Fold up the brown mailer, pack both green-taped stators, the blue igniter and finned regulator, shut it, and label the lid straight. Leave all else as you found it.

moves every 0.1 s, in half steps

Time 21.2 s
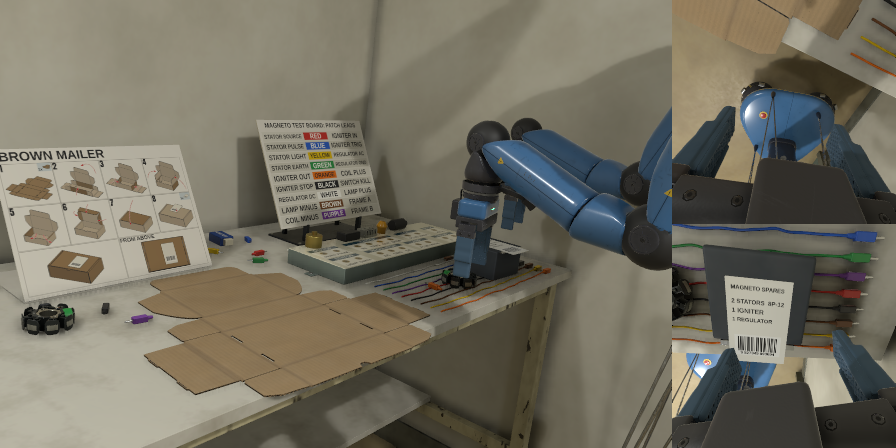C514 R620587639500600500549500587094e666544576 L569585526500600500548500587094e621549469

R500500500500500500460
R472498485502500502460
R429496465503500506460
R401498450505500509500
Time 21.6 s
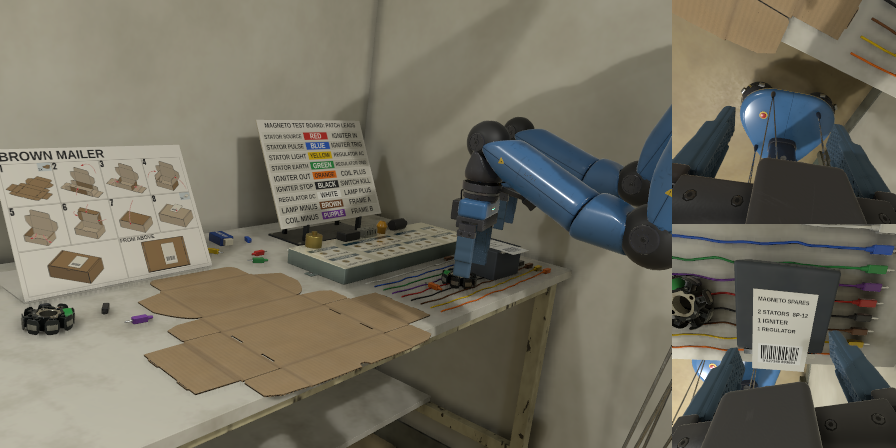C514 R610586634497600502549500587080e664544575 L569585526500600500548500587094e621549469

R394502445505500509460
R396510447505500509460
R399518448505500509460
R401528450503500510460
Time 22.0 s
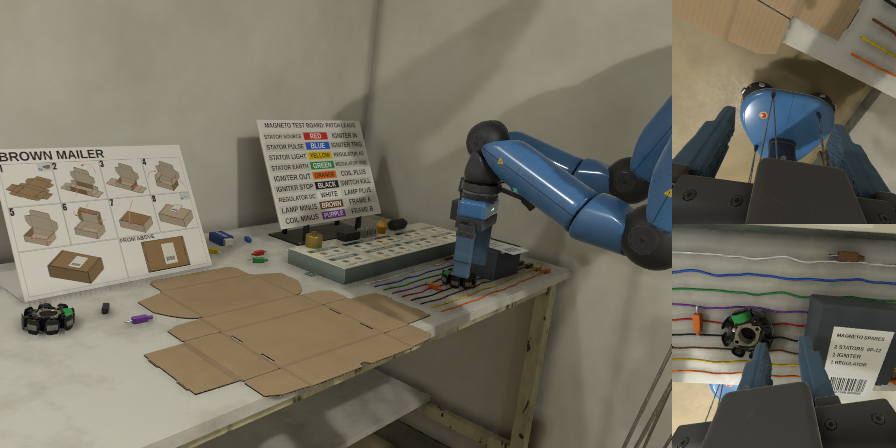C514 R587590622491599506549499587022e657543571 L569585526500600500548500587094e621549469

R403538452504500512471
R405544452505500511500
R407546451505500509500
R431532464503500508500
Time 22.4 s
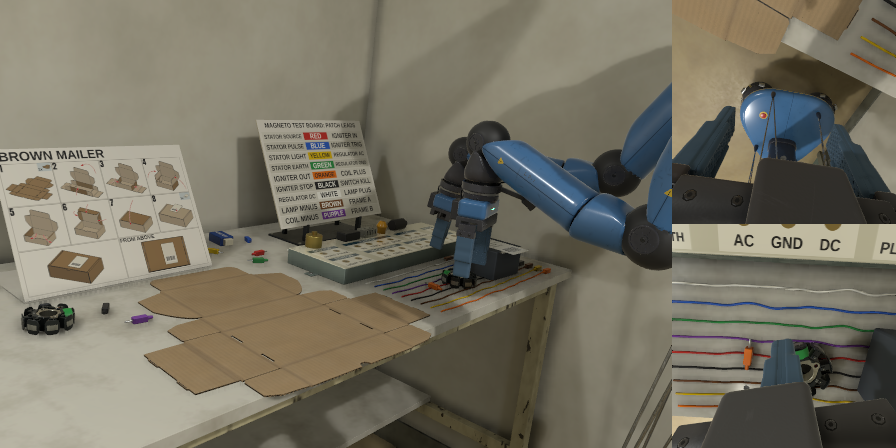C514 R566599611485598509549500587000e647539569 L569585526500600500548500587094e621549469

R470514484
hold
hold
L502498500
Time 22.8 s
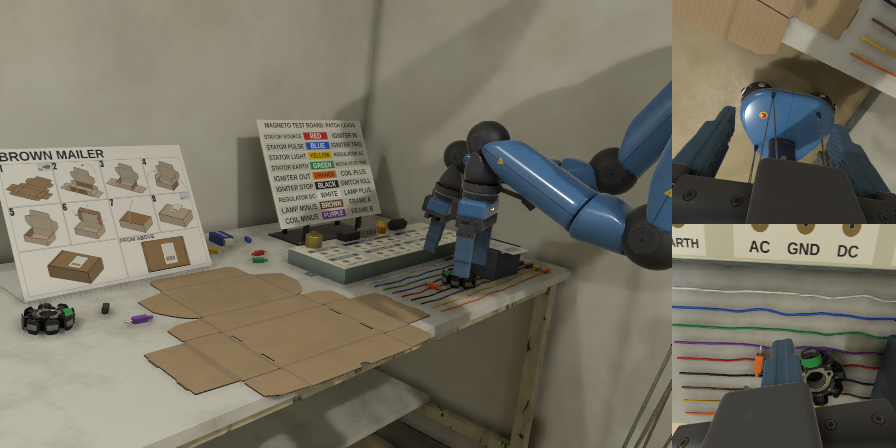C514 R565600610483598509549500587000e646538569 L569585526500600500548500587094e621549469

hold
hold
B503504498
B507511496
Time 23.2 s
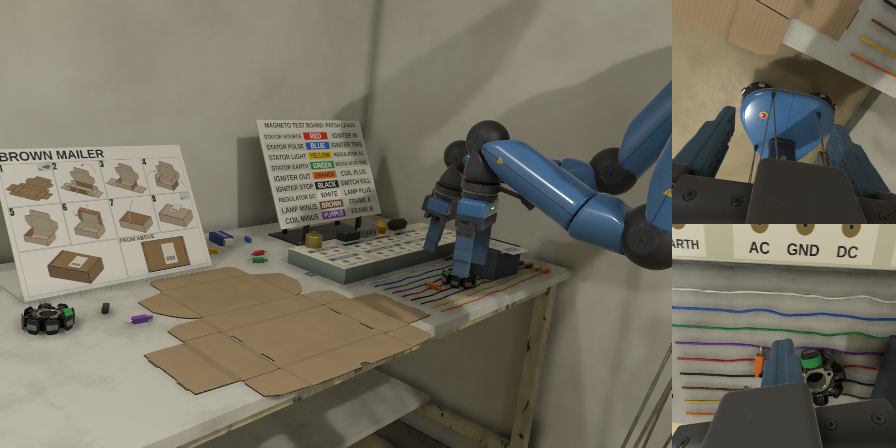C514 R564600610483598509549500587000e645539568 L569584526500600500549500587094e620549469

B511518493
B515524491
B519530489
B522536486
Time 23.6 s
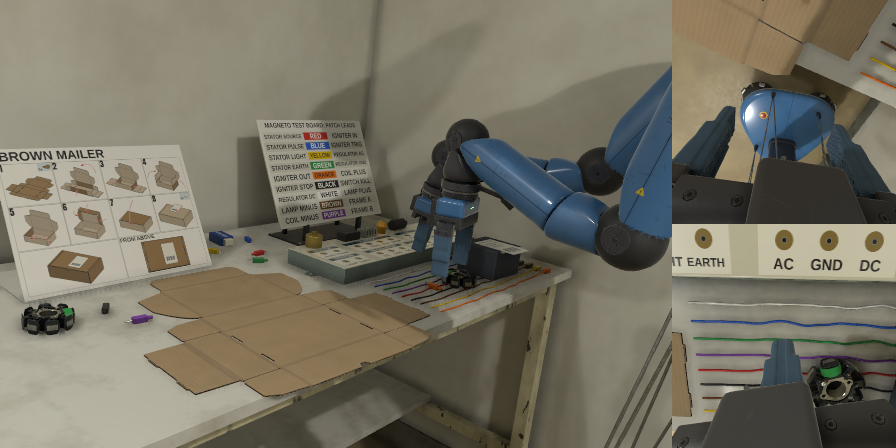C514 R556600607483598510552500586000e637539563 L557584523500600500551500586094e609549465

B526540484
B529545482
B531549481
B533552479
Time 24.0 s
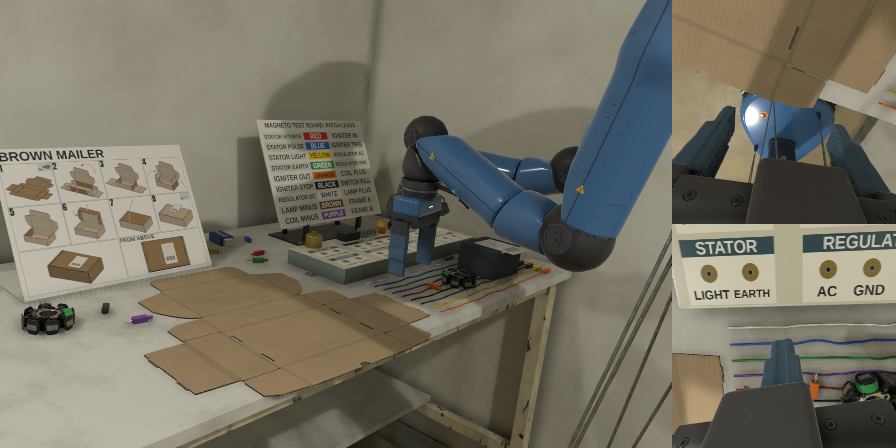C514 R541600602484598511557500582000e620539555 L538584518500600500556500583094e587549458

B535554479
B536556478
B537556478
B537556478
